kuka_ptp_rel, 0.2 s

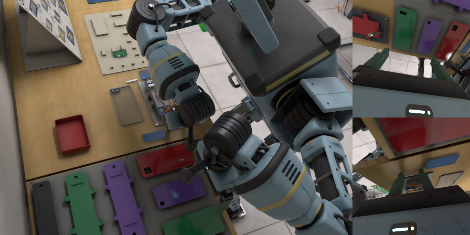R joints 134 -11 -99 94 -74 103 14, 353 52 18, 1 -43 -90, 100 0 1, 40. L joints 135 69 -74 123 110 -110 58, 391 327 152, 0 0 -100, 0 -100 0, 110. Torso joints 323. Base. Camera 654 612 867, -29 -55 -79, -93 35 9

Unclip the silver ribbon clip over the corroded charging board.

R: PTP_REL {A1 -0.13, A2 -0.04, A3 -0.13, A4 -0.01, A5 -0.12, A6 -0.10, A7 0.03}
R: GRIP(36.5)
